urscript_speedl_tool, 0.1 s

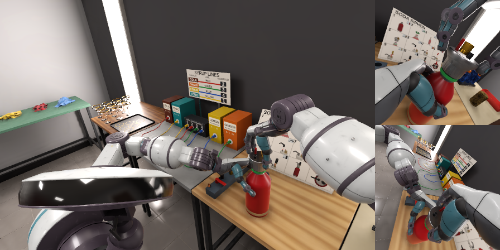R 210 455 623, 0 100 2, -24 -2 97, 78, tips 22 9 153, 30 107 155, 6 107 154. L 219 590 621, 57 49 -66, -76 0 -65, 84, tips 21 -6 153, 30 -109 155, 5 -112 155. Base. Camera 1577, -5 43 90, 99 11 0

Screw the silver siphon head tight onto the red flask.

speedl(in_tool([-0.003, -0.008, -0.001, 0.00, 0.01, -1.70]), a=5) # right
rq_move(89) # right
set_thumb([0.000, 0.000, 0.000]) # right
set_index([0.000, 0.000, 0.000]) # right
set_middle([0.000, 0.000, 0.000]) # right
speedl(in_tool([0.000, 0.000, 0.000, 0.00, 0.00, 0.00]), a=5) # left
rq_move(107) # left
set_thumb([0.000, 0.000, 0.000]) # left
set_index([0.000, 0.000, 0.000]) # left
set_middle([0.000, 0.000, 0.000]) # left
set_base([0.000, 0.000, 0.00])
